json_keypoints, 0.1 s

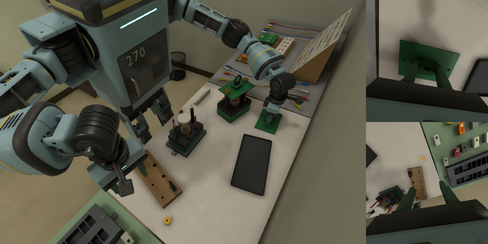R 387 -389 277, 0 0 -100, -16 -99 0, 61. L 560 244 18, 0 0 -100, 10 -99 0, 41. Base. Camera 652 -450 731, -45 48 -75, 80 60 -10
{"right": {"points": [387.4, -389.9, 397.3, 393.7, -349.3, 277.5, 380.8, -429.7, 277.2]}, "left": {"points": [560.3, 244.8, 138.4, 562.9, 214.1, 18.5, 556.8, 274.5, 18.3]}, "base": [0.0, 0.0, 0.000]}

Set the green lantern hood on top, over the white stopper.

{"left": {"points": [557.6, 240.0, 150.4, 559.9, 212.9, 30.4, 554.4, 266.4, 30.3]}}
